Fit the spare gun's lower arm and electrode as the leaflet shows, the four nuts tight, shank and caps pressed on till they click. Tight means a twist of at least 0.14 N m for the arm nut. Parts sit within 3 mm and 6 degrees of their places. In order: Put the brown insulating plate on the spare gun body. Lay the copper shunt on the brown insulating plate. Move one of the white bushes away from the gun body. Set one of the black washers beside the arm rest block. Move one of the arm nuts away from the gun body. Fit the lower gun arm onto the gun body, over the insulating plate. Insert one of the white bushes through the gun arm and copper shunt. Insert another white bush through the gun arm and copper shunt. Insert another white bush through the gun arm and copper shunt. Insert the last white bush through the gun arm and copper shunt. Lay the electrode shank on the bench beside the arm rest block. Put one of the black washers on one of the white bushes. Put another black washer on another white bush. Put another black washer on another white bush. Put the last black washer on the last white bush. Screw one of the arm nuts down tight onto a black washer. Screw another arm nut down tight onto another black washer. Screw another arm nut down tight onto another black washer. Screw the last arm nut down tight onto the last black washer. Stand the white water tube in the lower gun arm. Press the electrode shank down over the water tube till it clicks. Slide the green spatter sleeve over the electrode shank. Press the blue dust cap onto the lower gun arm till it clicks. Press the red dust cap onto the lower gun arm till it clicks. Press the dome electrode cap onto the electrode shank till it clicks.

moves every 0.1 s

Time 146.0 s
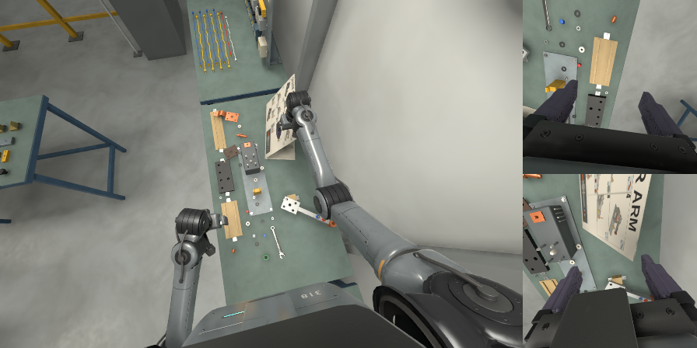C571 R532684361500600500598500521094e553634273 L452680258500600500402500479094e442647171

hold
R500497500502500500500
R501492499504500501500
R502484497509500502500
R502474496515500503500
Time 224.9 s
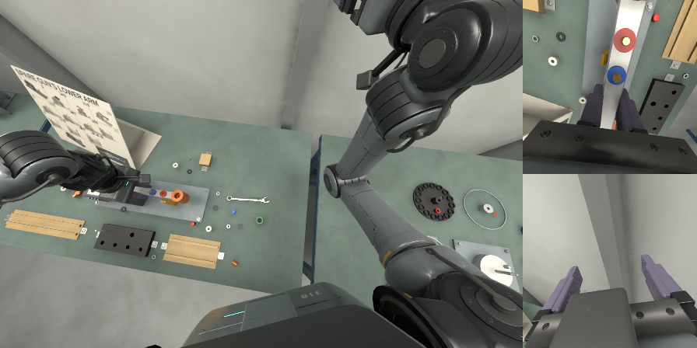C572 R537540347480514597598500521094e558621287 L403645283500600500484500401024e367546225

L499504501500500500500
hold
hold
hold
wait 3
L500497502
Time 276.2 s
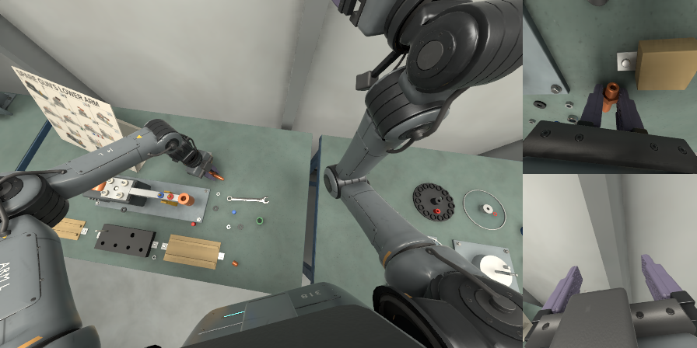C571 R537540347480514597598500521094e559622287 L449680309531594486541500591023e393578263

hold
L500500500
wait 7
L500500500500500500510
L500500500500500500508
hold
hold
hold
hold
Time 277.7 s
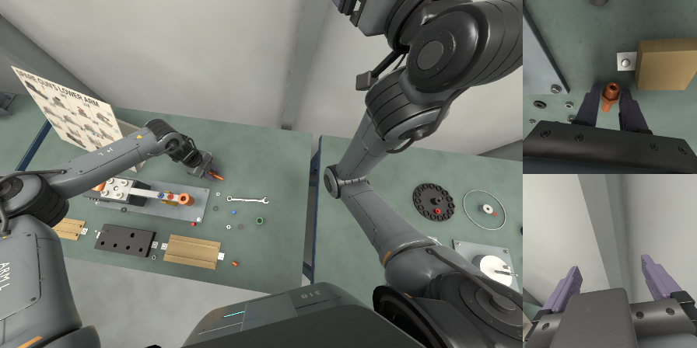C571 R537540347480514597598500521094e559622287 L449680309531594486541500591031e393578263

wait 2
R500499500 L500499500
R500495500e500495500 L500495500e500495500
R500488500e500488500 L500488500e500488500
R500481500e500481501 L500481501e500481500
R500475500e499476503 L500475501e499478500
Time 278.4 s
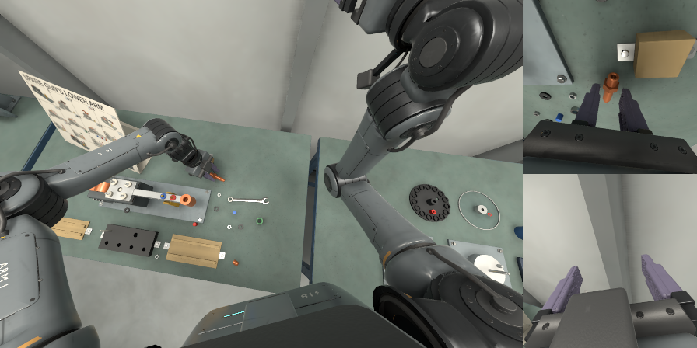C571 R537539347480514597598500521094e558622287 L449679309531594486541500591031e393579263

R500474500e499474503 L500474500e499477499
R500477500e499477501 L500477500e499477500
R500481500e500480499 L500480500e500479500
R500481500e500481499 L500481500e500480500
R500480500e500480500 L500480500e500480500
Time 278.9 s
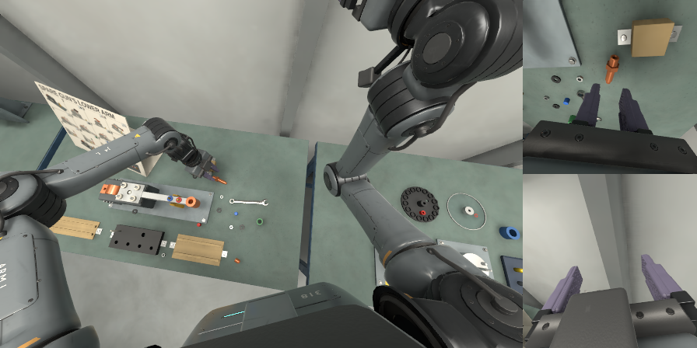C571 R537538347480514597598500521094e558621288 L449679309531594486541500591031e392578263

R500481500e500481500 L500480500e500480500
R500483500e501483498 L500483500e501482500
R500489500e502489495 L500490500e502486501
hold
L500500499
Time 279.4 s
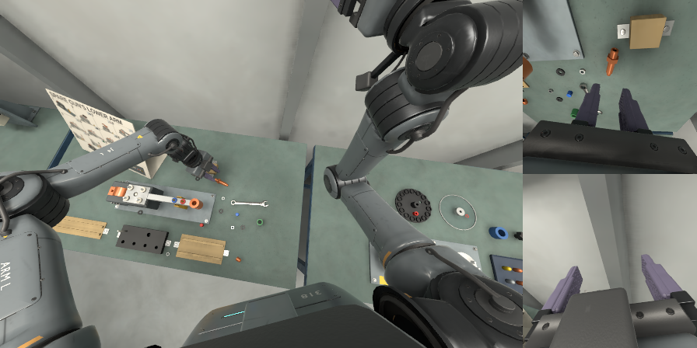C571 R537540347480514597598500521094e559622286 L449681309531594486541500591031e393578263

hold
hold
hold
L493504501501498502500
L484509503502495506500
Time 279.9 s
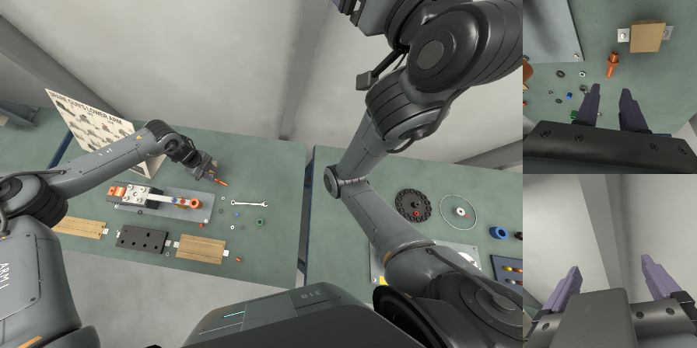C571 R537540347480514597598500521094e558622287 L447681309529595488539500592031e393578263

L471518504504492511500
L461525506505489515500
L457529506505487516500
L459528507504488516500
L470523505503491512500
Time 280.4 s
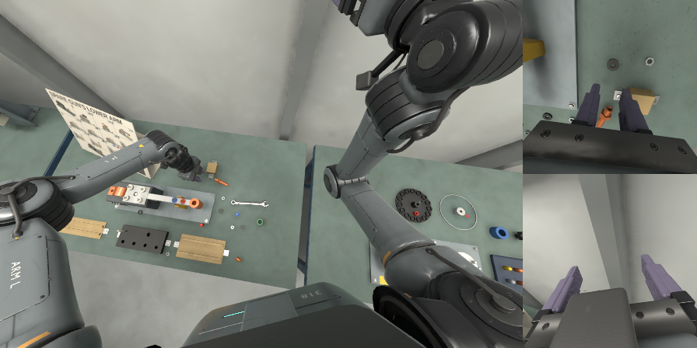C571 R537540347480514597598500521094e558622287 L427695312504600499519501598031e392582262

L483516503502495507500
L493509501
hold
hold
hold
hold
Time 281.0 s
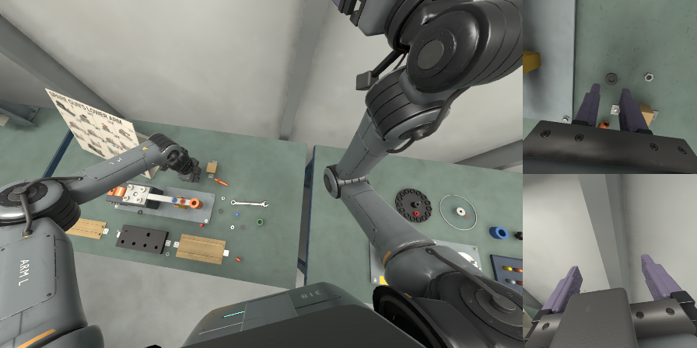C571 R537540347480514597598500521094e558622287 L424699313500600500516500599031e393585262

L496503501
L493508502
L493514501
L495517501
L497514500
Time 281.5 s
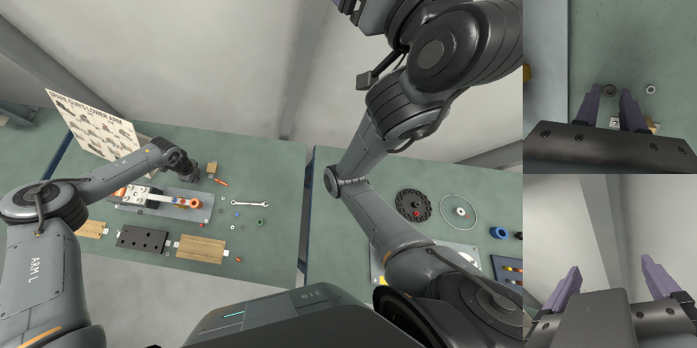C571 R537540347480514597598500521094e558622287 L421705313500600500516500599031e395588262

L499508500
L500504501
hold
hold
L500500500500499501469
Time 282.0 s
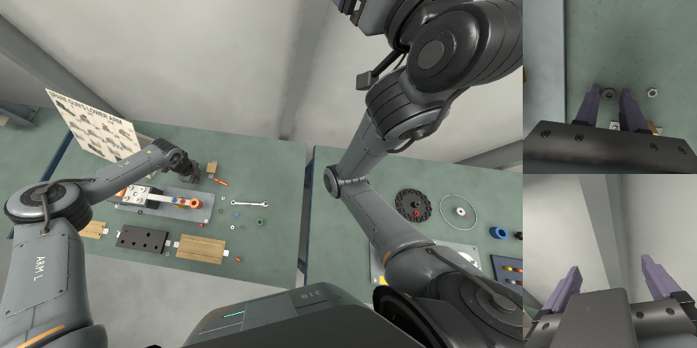C571 R537540347480514597598500521094e558622287 L421706314500600500516500599031e396589262

hold
L501500500500500500500
hold
hold
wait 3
L499493500e498492501
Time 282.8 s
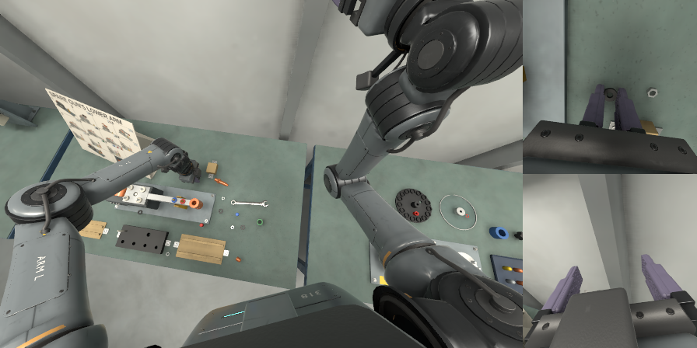C571 R537540347480514597598500521094e558622287 L421706314500600500516500599020e396590262

L498484499
L492472498
L485462495
L477458492
L471460490
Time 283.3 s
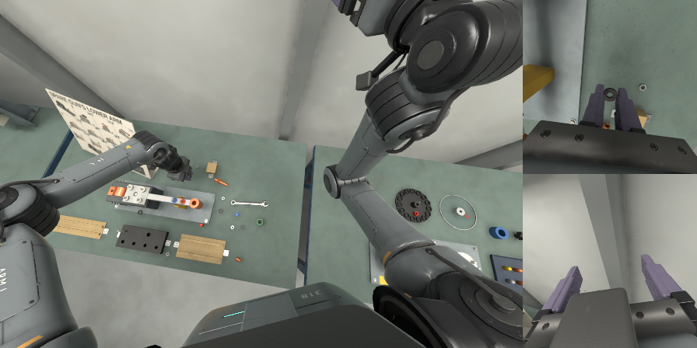C571 R537540347480514597598500521094e558622287 L415690311499600501516500599020e387579258

L467463488
L464465487
L461468486e478478475
L460471486
L458473486
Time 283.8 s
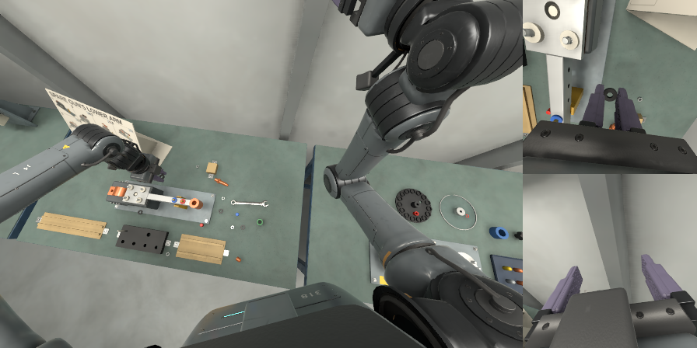C571 R537540347480514597598500521094e558622287 L395671304500600500516500599020e374567243

L457476485
L455480484
L454486484
L459499486
L467512488e496503490
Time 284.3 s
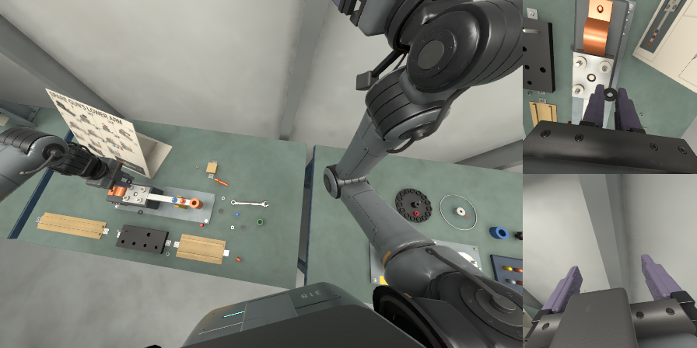C571 R537540347480514597598500521094e558622287 L371663296500600500516500599020e366563230

L481516493e499502498
L493512498e500502501
L499507501e499504501
Le499503500
hold
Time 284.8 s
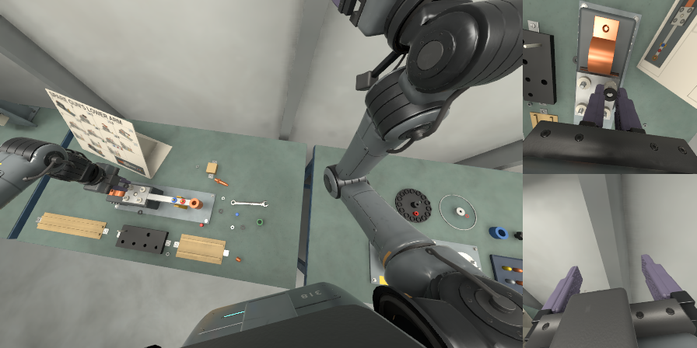C571 R537540347480514597598500521094e558622287 L366669294500600500516500599020e366565229

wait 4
L501500500
hold
hold
hold
L500501501
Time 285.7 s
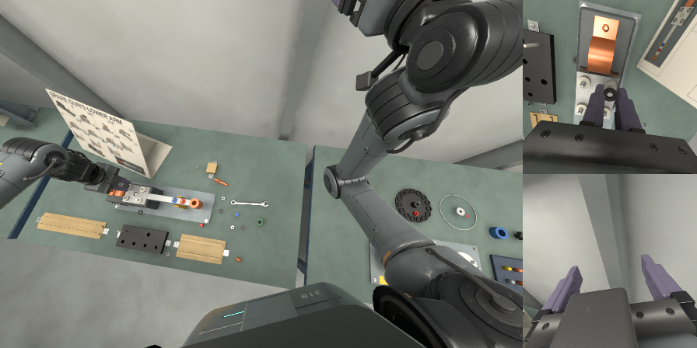C571 R537540347480514597598500521094e558622286 L366669295499600500516500599020e366565229

L499503501
L499504500
L499505499
L500505500
L500505500
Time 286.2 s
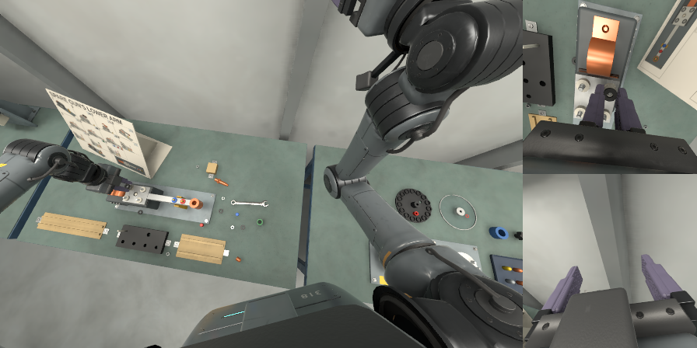C571 R537540347480514597598500521094e559622287 L365671295500600500516500599020e366566230

L500504500
L500504500
L500504501
L500505500
L500504500
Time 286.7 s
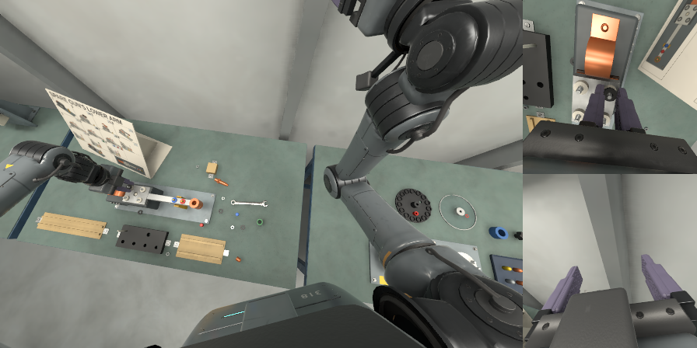C571 R537540347480514597598500521094e558622287 L366673295500600500516500599020e367567231

hold
hold
L500500500500500500510
L500500500500500500509
hold
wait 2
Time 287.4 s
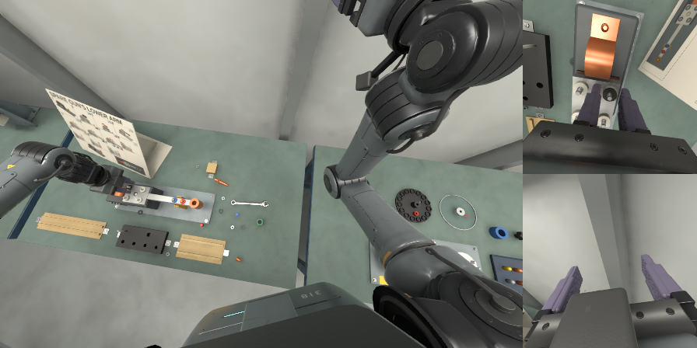C571 R537540347480514597598500521094e558622286 L365674295499600500516500599029e367567231

L500494500
L502488500500501500500
L514483497500507500500
L528480492500515500504
L540482489500521500500
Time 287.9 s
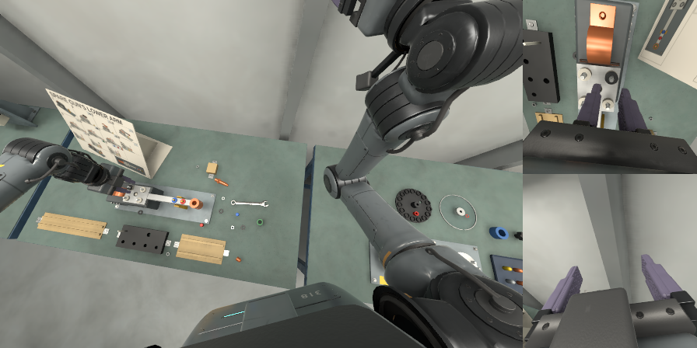C571 R537540347480514597598500521094e558622286 L372667293499600500527500596029e365564227

L546486487500524500500e499491495
L549489487500525500500e500490499
L550492487499526499500
L550494487499526499500
L550496486500526500500
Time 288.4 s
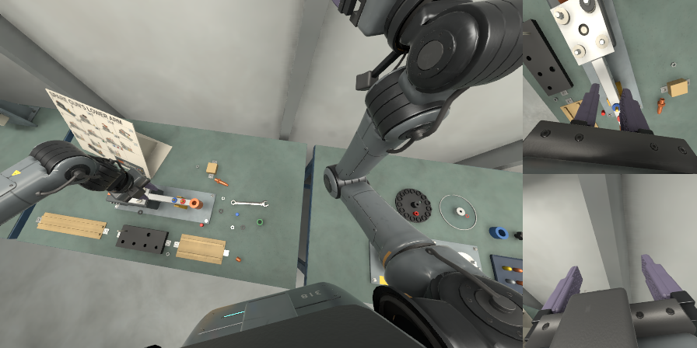C571 R537540347480514597598500521094e558622287 L398661286500600500569500573033e366560228

L550498486500526500500
L550501487499526499500e510497522
L550504487499526499500e514498527
L549508487500526500500e517499531
L549513487500525500500
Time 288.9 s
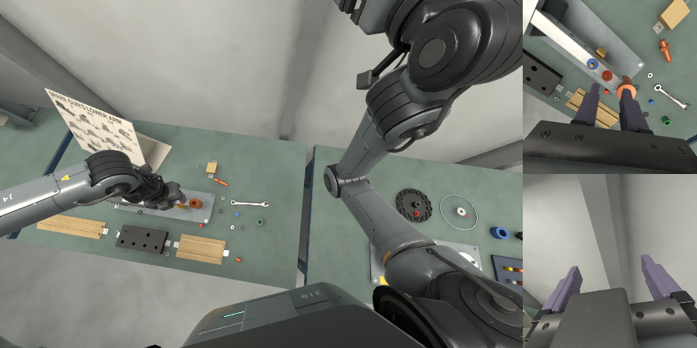C571 R537539347480514597598500521094e559621287 L426662278499600500595501531033e372559241

L548517487500524499500
L544524488500523499500
L539530490500520500500
L531538492500516500500
L523544494500512499500e523528520
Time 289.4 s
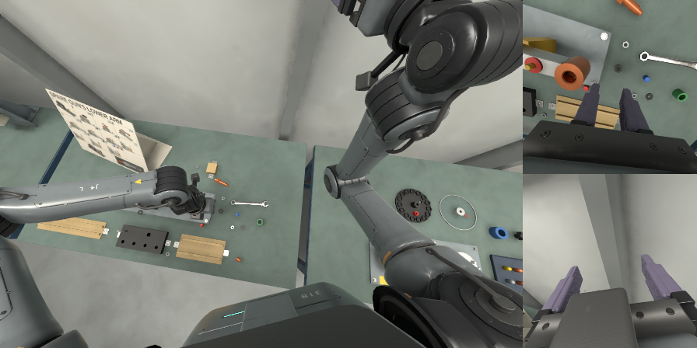C571 R537540347480514597598500520094e559622286 L448677272500600500600500491033e387570259

L513547496500507499500
L505546499500503500500
L501536500
L500523500501500500500
L499511500
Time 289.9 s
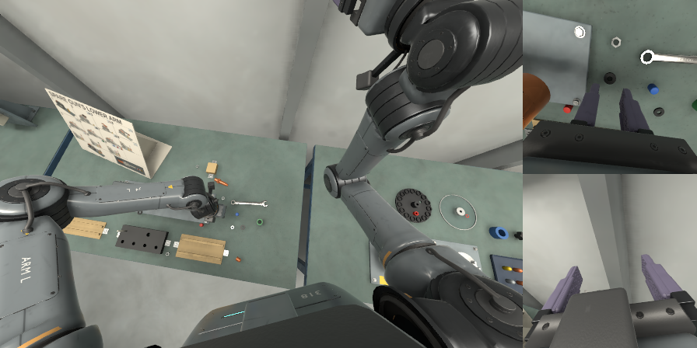C571 R537540347480514597598500521094e558622287 L452698271500600500599500484033e394583263

hold
hold
hold
L500503504
L500508507
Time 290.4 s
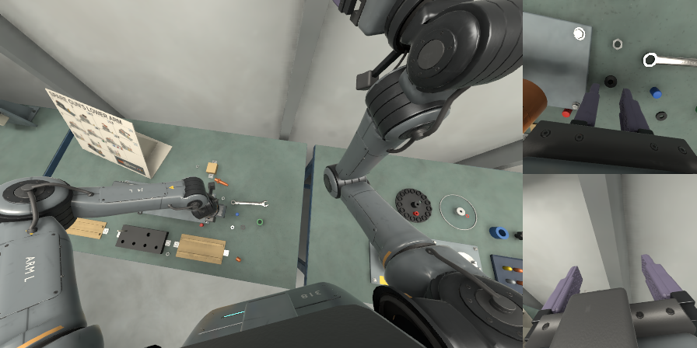C571 R537540347480514597598500521094e558622287 L452700272500600500599500484033e394584263

L501513507
L501516505e504513499
L501514503e501515496
L500509501e499512495
hold
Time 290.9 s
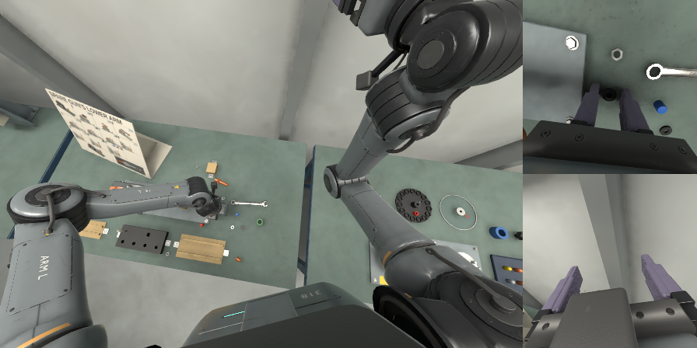C571 R537540347480514597598500521094e558622287 L452706274500600500599500484033e395590262

hold
L500500500
L500500500500500500467
hold
hold
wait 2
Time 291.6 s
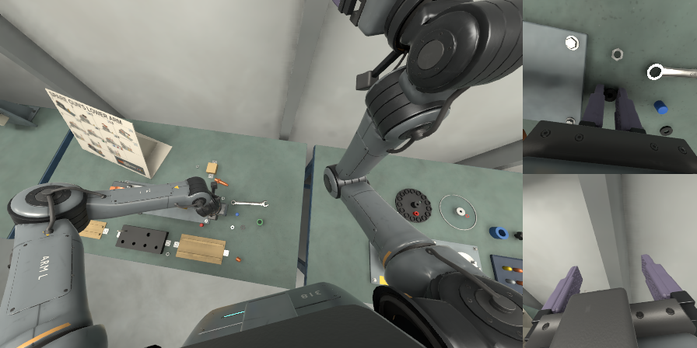C571 R537540347480514597598500521094e558622287 L452706274500600500599500484020e395590261

hold
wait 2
L500493500
L500484500
L497469500
L495457500
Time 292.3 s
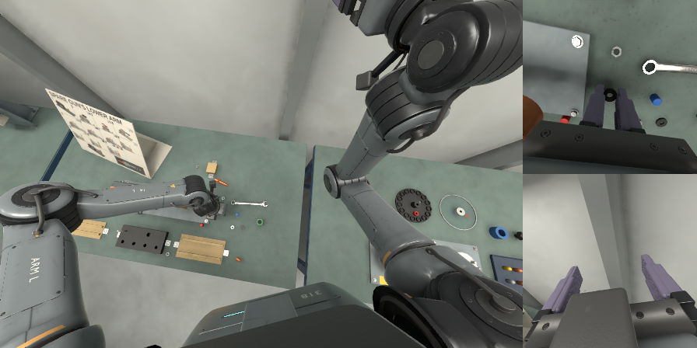C571 R537540347480514597598500521094e558622287 L452699274500600501599500484020e393586261

L491451501
L486450501
L479451502e478465484
L473454503e476465479
L466459503
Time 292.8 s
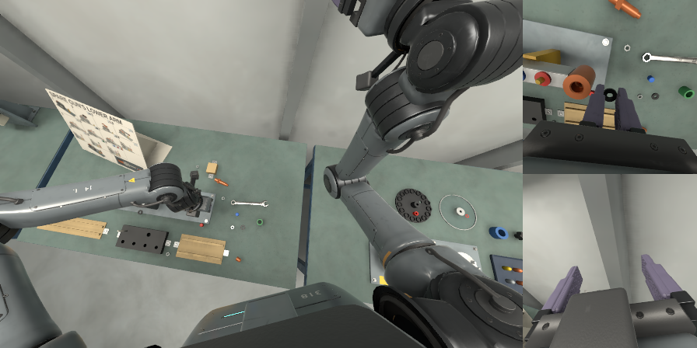C571 R537540347480514597598500521094e558622286 L443672275500600501599500484020e381568253

L461465503
L456473504
L452479506
L449486506
L447492505
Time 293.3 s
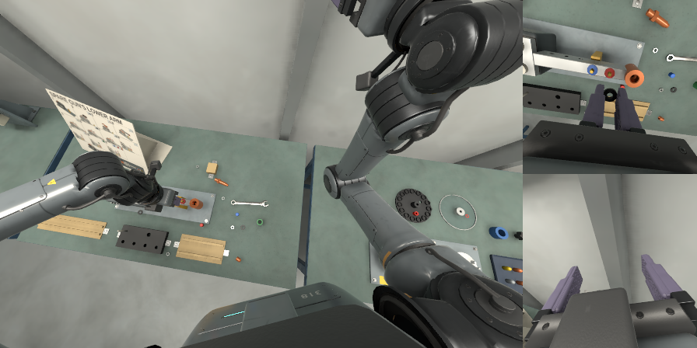C571 R537540347480514597598500521094e558622286 L418658278500600500599500484020e368560233

L446498505e488499469
L447503506e490500473
L448508506e493504479
L449512505e494505483
L453517504e496505489
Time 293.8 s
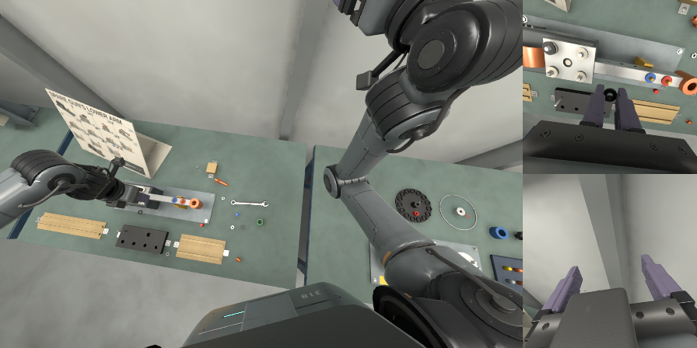C571 R537540347480514597598500521094e558622286 L389661281500600500599500484020e363562219

L460520504
L475518502
L490513501
L499508501
hold
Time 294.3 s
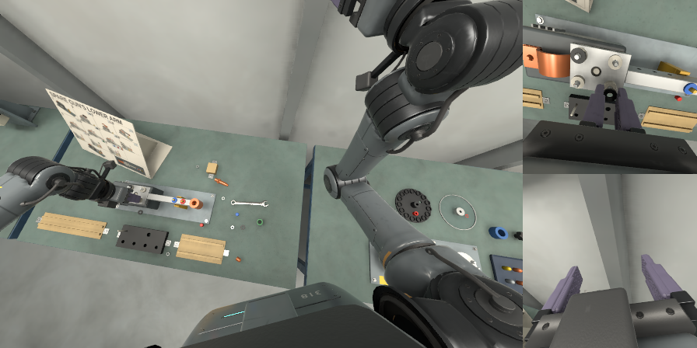C571 R537540347480514597598500521094e559622286 L377669282500600500599500484020e363564219

L500500500
hold
hold
L500501500
L500503500500499499500
L500505500e499506499
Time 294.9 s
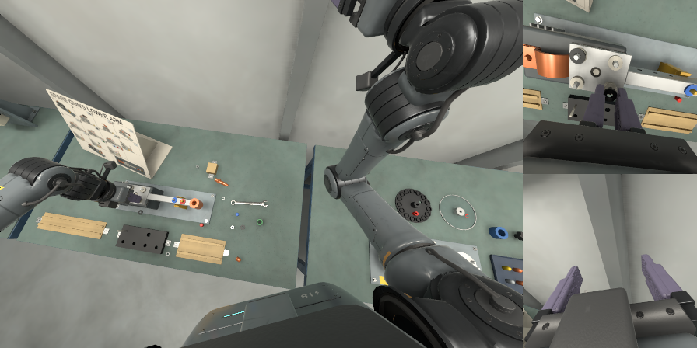C571 R537540347480514597598500521094e559622286 L377670282501600500599500485020e363565219

L500505500e499507499
L500504500
L500504500
L500505500
L500505500
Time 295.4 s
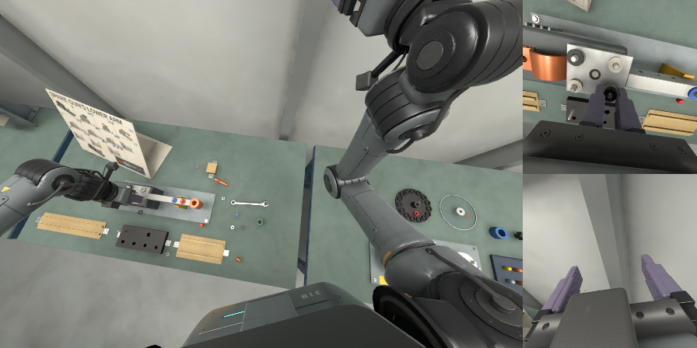C571 R537540347480514597598500521094e558622287 L377672282501600500599499485020e363567219

L500505500
L500504500
L500502500
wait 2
L500501500500500500510
L500501500500500500509
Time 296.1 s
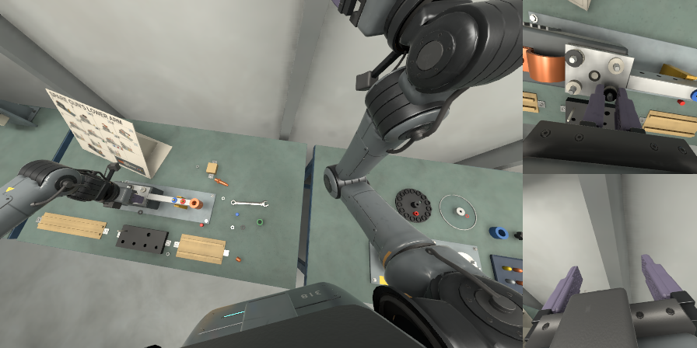C571 R537540347480514597598500521094e559622286 L377673282501600500599499485020e363567219

hold
hold
L500499500
L500493500
L502487500
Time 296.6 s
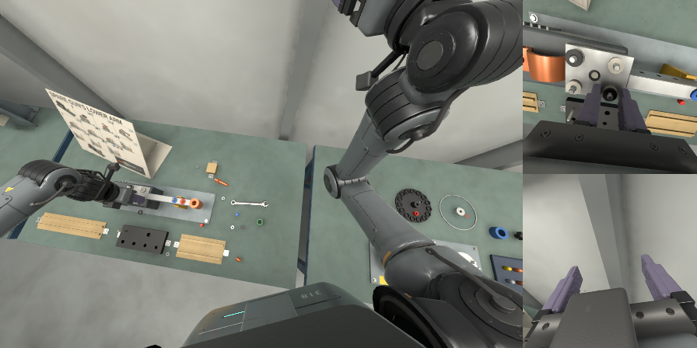C571 R537540347480514597598500521094e558622287 L377672282501600500599499485029e363567219

L515483496500496500500
L532481491500491500504
L544485489500487500500
L550491487500485500500
L553496486500485500500
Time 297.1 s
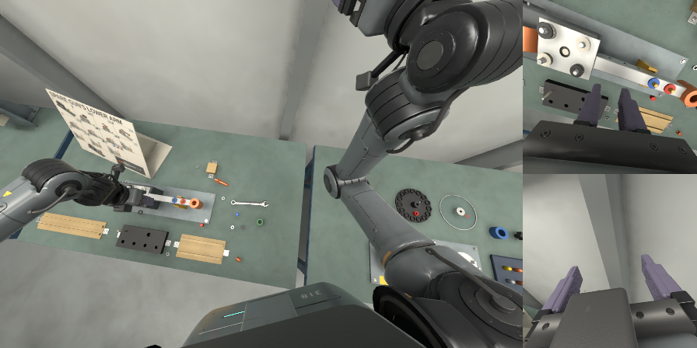C571 R537540347480514597598500521094e558622286 L395664277500600501600500503029e362566218

Re500501500 L553499486500485500500e506499521
L553501486499484500500e509500528
Re500500500 L553502487499484500500e511502531
L553505486500485499500e514503535
L552507486500485499500e518507537
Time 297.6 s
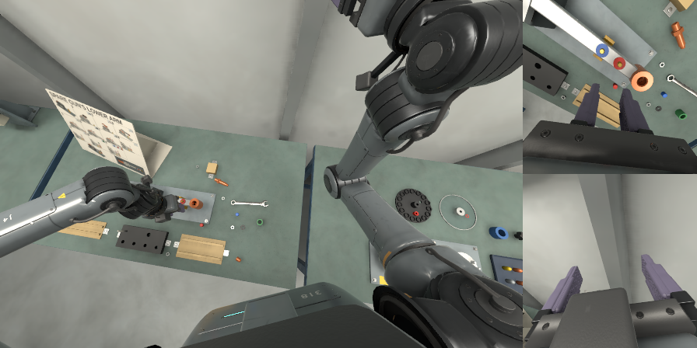C571 R537540347480514597598500521094e559622287 L424665269500600501595500531033e368566233

L552508486500484500500e524510543
L552510487500485500500
L551512487500485500500
L550515486500485499500
L550518487500485499500e544522539
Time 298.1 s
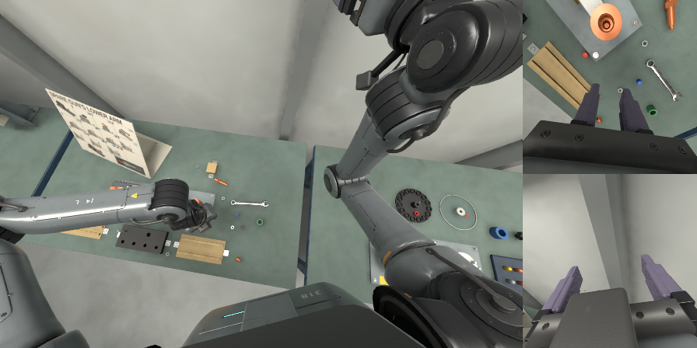C571 R537540347480514597598500521094e559622287 L452671262500600501582500557033e385575257

L549521488499486500500e552514541
L546527489500487500500e551517534
L541532490500487500500e546528522
L533538489500490500500e537535511
L526541492500493499500e525540499
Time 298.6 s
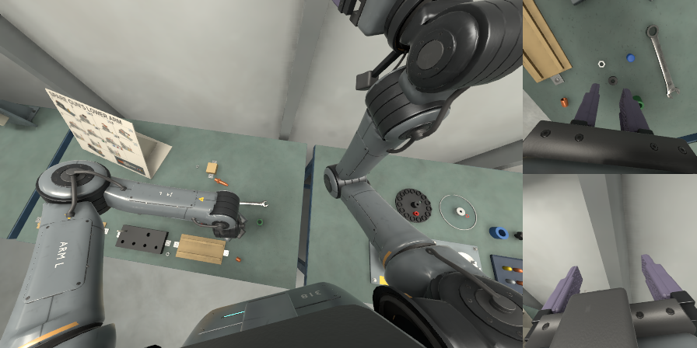C571 R537540347480514597598500521094e559622287 L476687255499600500566500575033e411588272

L515535496500495499500e512533493
L505525498
L500513500
hold
L500500501
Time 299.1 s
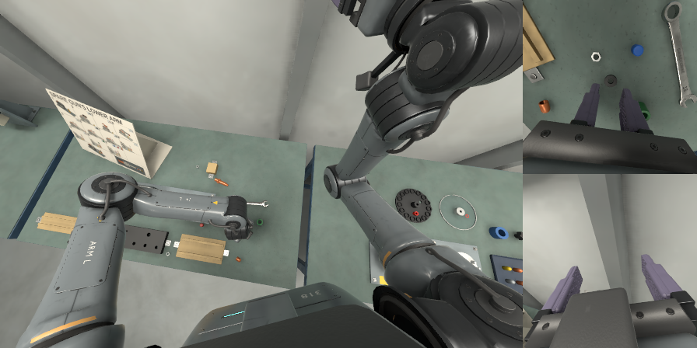C571 R537540347480514597598500521094e559622286 L480699254500600500563500578033e415599270

hold
hold
L498503501
L496507503
L495513503
L496516503
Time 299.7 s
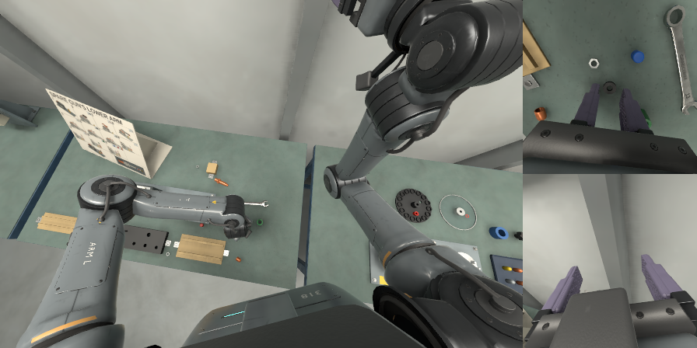C571 R537540347480514597598500521094e558622286 L479703255500600500563500578033e414600269

L498514502
L499509500
L500504500
hold
L500501500500500500467
hold
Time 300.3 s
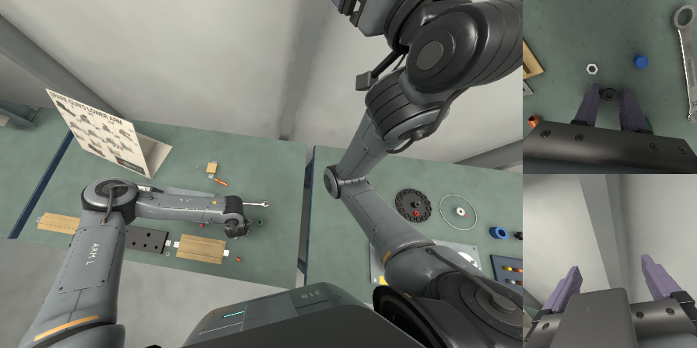C571 R537540347480514597598500521094e559622286 L478707256500600500563500578033e413602267

hold
hold
hold
hold
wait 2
L501494500
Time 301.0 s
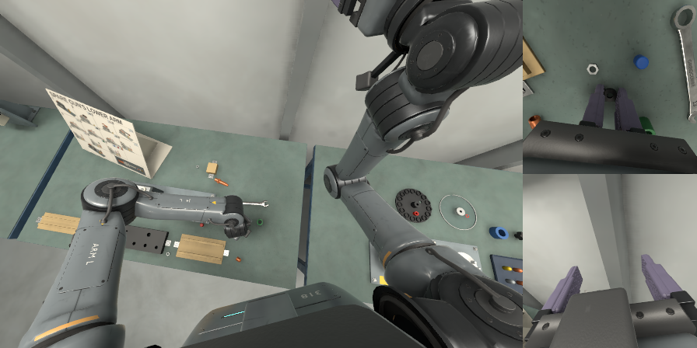C571 R537540347480514597598500521094e559622286 L478707256500600500563500577020e413602267

L500485501
L496471502
L490460502
L482456504
L475457506e475464498
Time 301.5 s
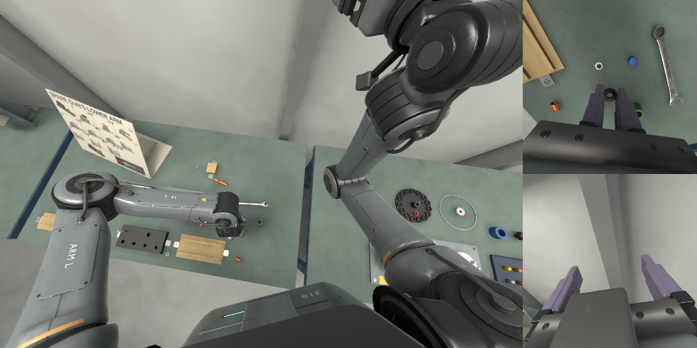C571 R537540347480514597598500521094e558622286 L474690257500600500563499578020e407592269

L467461508
L462466509
L458472509
L455476510
L453480511
